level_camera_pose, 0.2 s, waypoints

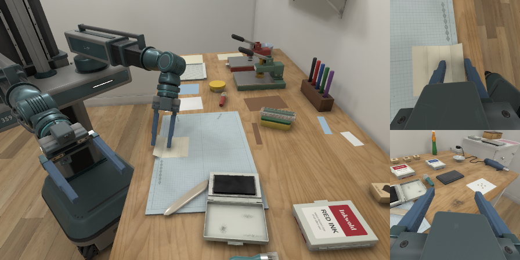R -192 310 302, 70 27 -66, -69 -1 -73, 80. L -129 442 579, -19 82 -54, -98 -21 3, 36. Camera 467, -3 57 82, 100 6 0
R452577326570527434431499427080 L468610395481582446402479503036

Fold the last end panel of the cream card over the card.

R452578326570527434432500427080 L469610395470582451406467502033
